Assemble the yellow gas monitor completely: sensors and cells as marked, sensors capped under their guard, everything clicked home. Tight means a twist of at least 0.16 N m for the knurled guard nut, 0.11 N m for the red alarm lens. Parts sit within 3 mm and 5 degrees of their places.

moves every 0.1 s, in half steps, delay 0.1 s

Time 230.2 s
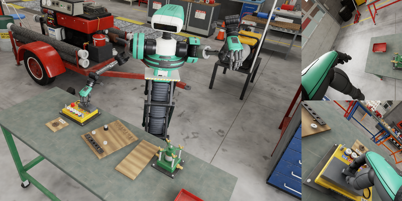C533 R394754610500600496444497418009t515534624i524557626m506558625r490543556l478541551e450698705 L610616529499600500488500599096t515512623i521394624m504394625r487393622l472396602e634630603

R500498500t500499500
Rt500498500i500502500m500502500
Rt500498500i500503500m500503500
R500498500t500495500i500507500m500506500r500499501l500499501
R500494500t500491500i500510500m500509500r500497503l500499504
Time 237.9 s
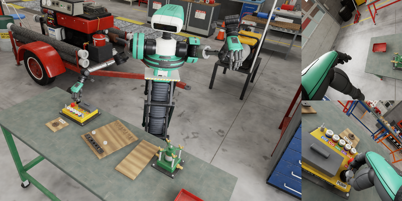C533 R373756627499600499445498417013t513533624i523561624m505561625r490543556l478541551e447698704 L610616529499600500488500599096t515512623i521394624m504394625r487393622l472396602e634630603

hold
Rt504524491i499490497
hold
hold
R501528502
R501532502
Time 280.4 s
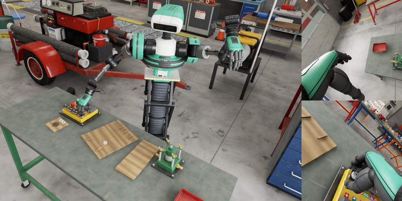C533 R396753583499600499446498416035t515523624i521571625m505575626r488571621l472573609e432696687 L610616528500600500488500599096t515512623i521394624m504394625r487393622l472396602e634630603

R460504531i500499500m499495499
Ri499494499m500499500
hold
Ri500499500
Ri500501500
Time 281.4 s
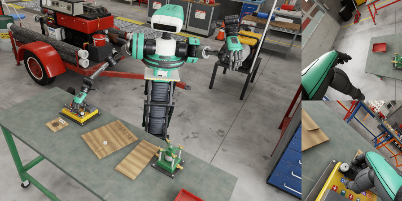C533 R390753588499600499445499416033t515523624i521571625m504571625r487571621l472573609e432695688 L610616528500600500488500599096t515512623i521394624m504394625r487393622l472396602e634630603

hold
R490502478499500498500
R486502457
R510500451
R542500459
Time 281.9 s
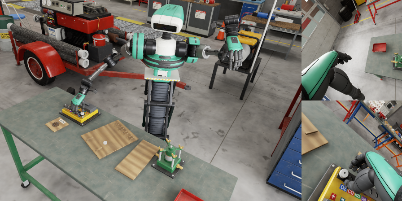C533 R389754581500600499445500416034t514522624i521571625m504571625r487571621l472573609e429696682 L610616528500600500488500599096t515512623i521394624m504394625r487393622l472396602e634630603

R563500466e505512488
R567498477
R549498503
R523500526
R485500540
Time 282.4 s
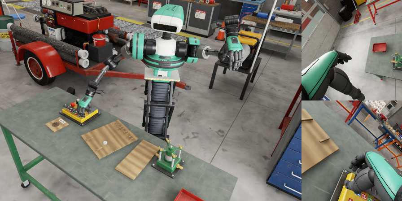C533 R402754579500600499445499416033t515523624i521571625m504571625r487571621l472573609e432698684 L610616528500600500488500599096t515512623i521394624m504394625r487393622l472396602e634630603

R455500543
R438504545502502499500
R438508540
R449506507m499494499
R469502471i499494500
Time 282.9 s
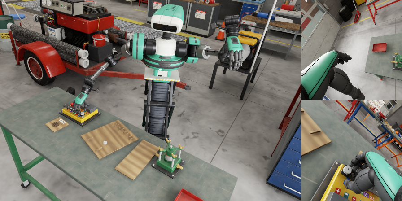C533 R390754587500600499445499417035t515523624i521574626m504571626r487571621l472573609e431695688 L610616528500600500488500599096t515512623i521394624m504394625r487393622l472396602e634630603

R507498453i500498500m500500499
R542500457m500501500
R563498466m500501500
R569498476
R549498503e511504512
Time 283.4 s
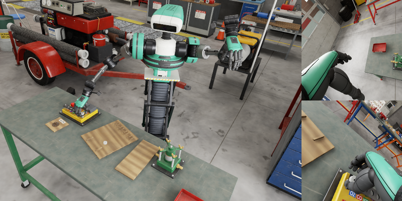C533 R399754577500600499445499417034t515522624i521570625m504571625r487571621l472573609e431698681 L610616528500600500488500599096t515512623i521394624m504394625r487393622l472396602e634630603

R521500527
R482500539
R454500541
R441504546
R438508540
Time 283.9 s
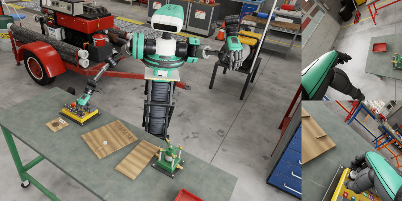C533 R395753584500600498445499416036t515523624i521572626m504576626r487571621l472573609e431695687 L610616528500600500488500599096t515512623i521394624m504394625r487393622l472396602e634630603

R449506507m500494499
R469502471i499494499m500498500
R507498453i500498500
R542500457
R563498466i500501500
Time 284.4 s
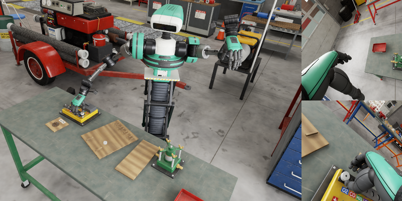C533 R392754580500600500445500417036t512519624i521570625m504571625r487571621l472573609e429695682 L609616529500600500488500599096t515512623i521394624m504394625r487393622l472396602e634630603

R568498475
R549498503
R521500527
R483500541e499484532
R455500543
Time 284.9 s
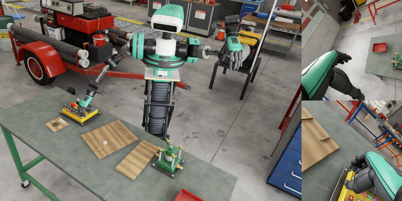C533 R401753580500600499445499417033t515523624i521571625m504571625r488573622l472573609e431696685 L610616528500600500488500599096t515512623i521394624m504394625r487393622l472396602e634630603

R441504546
R438508540
R449506507
R469502471i499494499
R507498453i500498500
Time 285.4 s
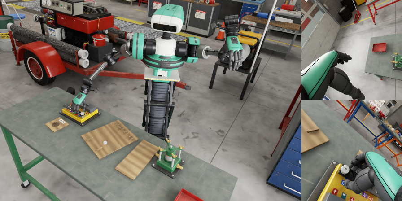C533 R388754584500600499445499417033t515523624i521571625m504571625r487571621l472573609e428693685 L609616529500600500488500599096t515512623i521394624m504394625r487393622l472396602e634630603

R542500457
R563498466
R566498476
R548500504
R521500527
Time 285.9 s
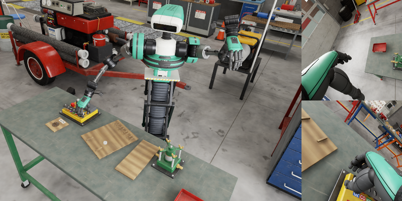C533 R401754577500600499445499417033t515523624i521571625m504571625r487571621l472573609e430697681 L610616528500600500488500599096t515512623i521394624m504394625r487393622l472396602e634630603

R485500540
R456500540
R440502544
R440506544e490474519
R460504531m500494498e491482512
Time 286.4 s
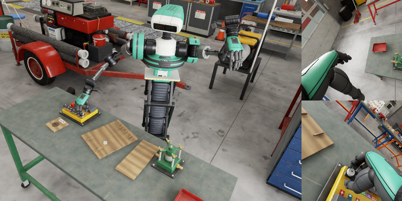C533 R394753585500600499445499416037t515523624i522575626m504574626r487571621l472573609e431694687 L610616528500600500488500599096t515512623i521394624m504394625r487393622l472396602e634630603

Ri499494499
Ri499496499m500500499
Ri500499500m500501500
R500498500m500501501
Ri500501500
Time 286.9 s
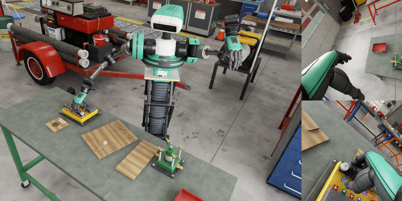C533 R390754588500600499445499417033t515523624i521570625m504571625r487571621l472573609e429692689 L610616528500600500488500599096t515512623i521394624m504394625r487393622l472396602e634630603

R493500488
R483500464
R496500450501498502500
R526500452
R554500462500500500500
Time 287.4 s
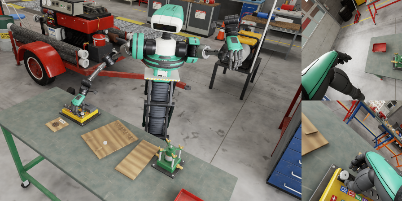C533 R389754581499600500445500416034t514522624i521571625m504571626r487571621l472573609e427692683 L609616529500600500488500599096t515512623i521394624m504394625r487393622l472396602e634630603

R570498469
R560498488
R538498516
R503498535
R467500540
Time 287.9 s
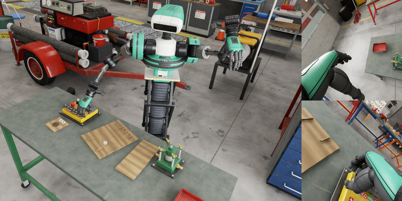C533 R402754579500600500445500417034t515523624i521571625m504571626r487571621l472573609e430696683 L610616528500600500488500599096t515512623i521394624m504394625r487393622l472396602e634630603

R445502541
R440506544
R444506526m499495499e486478503
R457504487i499496500
R489500458m500499500
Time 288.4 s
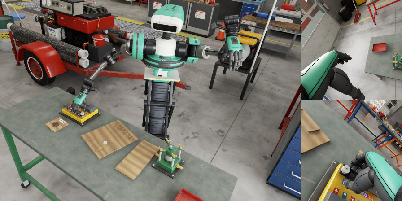C533 R388754585500600500445500416033t515523624i521572625m504571625r487571621l472573609e427691686 L609616528500600500488500599096t515512623i521394624m504394625r487393622l472396602e634629603

R525500454i500499500
R554498462
R571496466
R560498486t505504500
R538500516t501501500
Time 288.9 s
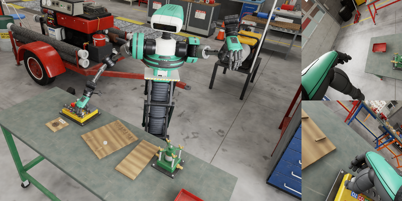C533 R400754576500600500445500417033t515523624i521571625m504571626r487571621l472573609e428695681 L610616528500600500488500599096t515512623i521394624m504394625r487393622l472396602e634630603

R503500535
R468500542
R446500543
R438506545
R446506538m499496499
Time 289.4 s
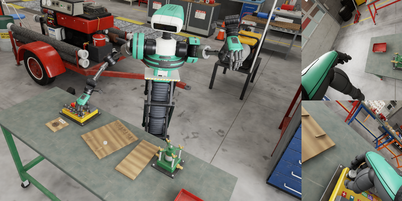C533 R393753585500600499446499416036t515523624i522574626m504573626r487571621l472573609e429692688 L610616528500600500488500599096t515512623i521394624m504394625r487393622l472396602e634630603

R472504524m499497499
Ri499495500
Ri500499500
hold
Rm501500500
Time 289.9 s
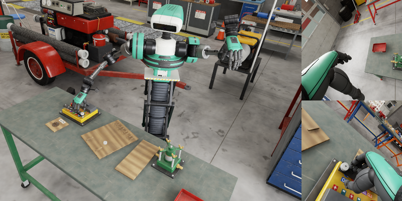C533 R390754588500600500445500417033t515523624i521570625m503570625r487571621l472573609e429691689 L610616529500600500488500599096t515512623i521394624m504394625r487393622l472396602e634630603

R498500496
R492498489
R489492483t500497500i500503500m500503500r500503500l500503500e484492483
R491482487
R500476491i500502500
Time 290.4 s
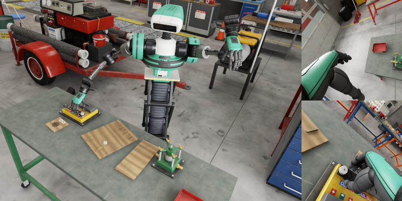C533 R388752586500600500445500416037t515521624i521573625m504573625r487573621l472575609e427690687 L610616528500600500488500599096t515512623i521394624m504394625r487393622l472396602e634630603

R518474479
R537482459
R555494441
R564504429t500503500i500498500m500498500r500498500l500498500
R568510424t500505500m500499500l500497500
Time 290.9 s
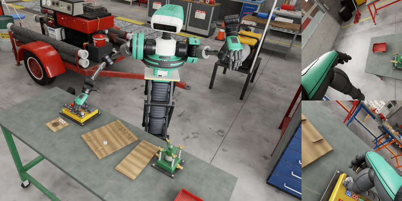C533 R399749574500600500445500417038t515520624i521573625m504573625r487574621l472576609e425692679 L610616529500600500488500599096t515512623i521394624m504394625r487393622l472396602e634630603

R568512424t500507499i500497500m500499500
R568514424t500503500i500499500l501499500
R569516426t500498500i500501500m500501500r500501500l501501500
R569518426t500495500i500503500r500502500l500502500
R569520426t500495500l500502500
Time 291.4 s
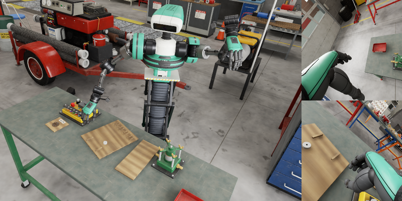C533 R417753554500600500445500417034t515523624i521572625m504573625r487573621l473574609e429700661 L610616528500600500488500599096t515512623i521394624m504394625r487393622l472396602e634630603

R569522426
R569522426
R568524427
R567526430
R558526439
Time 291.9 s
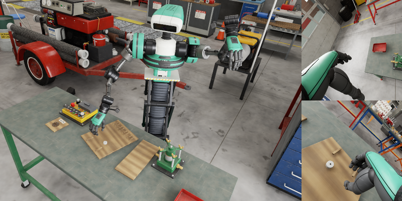C533 R435760535500600500445500417038t515521624i521574625m504573625r487574621l473576609e441708641 L610616528500600500488500599096t515512623i521394624m504394625r487393622l472396602e634630603

R549524451
R532522467
R519520481
R509512491
hold
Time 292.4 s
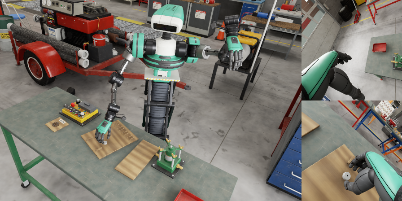C533 R443765527500600500444500417038t515520624i521574625m504573625r487574621l473576609e449709632 L610616528500600500488500599096t515512623i521394624m504394625r487393622l472396602e634630603

hold
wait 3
R499498503
R497498504
hold
hold
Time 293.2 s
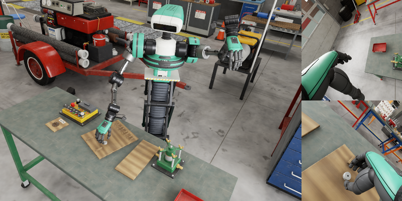C533 R443765527500600500444500417038t515520624i521574625m504573625r487574621l473576609e449709633 L610616528500600500488500599096t515512623i521394624m504394625r487393622l472396602e634630603

R500500500
R500502500
R500506500
R501512502498500501500
R501516502
R501520502t500503500i500497500m500497500r500498500l500498500
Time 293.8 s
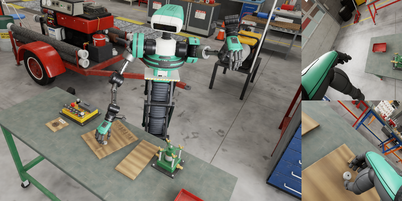C533 R443767527499600499445499417038t515520624i521574625m504573625r487574621l473576609e449710633 L610616528500600500488500599096t515512623i521394624m504394625r487393622l472396602e634630603

R500516500t500508500i500492500m500492500r500492500l500492500
R500512500t500512500i500488500m500488500r500489500l500489500
Rt500503500i500497500m500498500r500494500l500494500
Rt500505499i500497499m500499499r500494500l500494500
Rt501511498i500495499m500498499r500495500l500495500
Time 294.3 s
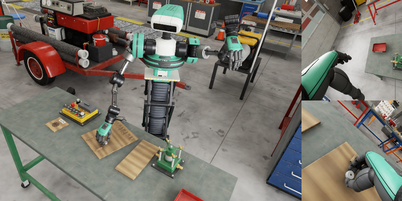C533 R443770527499600499445499417022t515528625i521564626m504564626r487565621l472566609e450710633 L610616528500600500488500599096t515512623i521394624m504394625r487393622l472396602e634630603

Rt501514497i500493498m500495499r500496500l500497500
Rt501512497r500497500l500498500
Rt501511497i499493498m500496499r500498500l500498500
hold
hold
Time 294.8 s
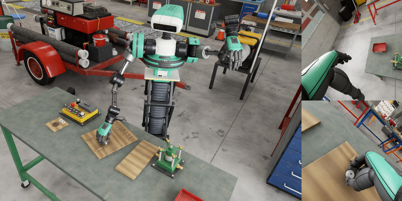C533 R443770527499600499445499417018t515531624i521564625m504564625r487559621l472561610e450710633 L610616528500600500488500599096t515512623i521394624m504394625r487393622l472396602e634630603

R496490502
R492478507
R476470522
R458468541
R439468556e446482556
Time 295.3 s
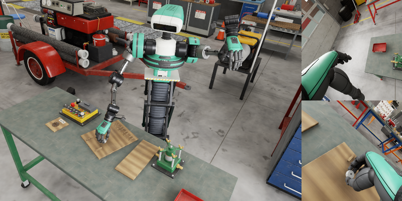C533 R439766530499600499444499417018t516531624i521564625m504564625r487559621l472560609e445709638 L610616528500600500488500599096t515512623i521394624m504394625r487393622l472396602e634630603

R429468566
R424468570
R424472570
R424474570
R423474571
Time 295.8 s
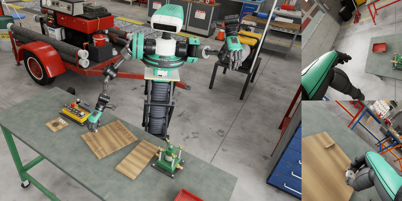C533 R422758546499600499445498417018t516531624i521564625m504564625r487559621l472560609e433703653 L609616528500600500488500599096t515512623i521394624m504394625r487393622l472396602e634630603

R423474571
R422476570
R423478571
R423478571t499510497m500496499
R423480571
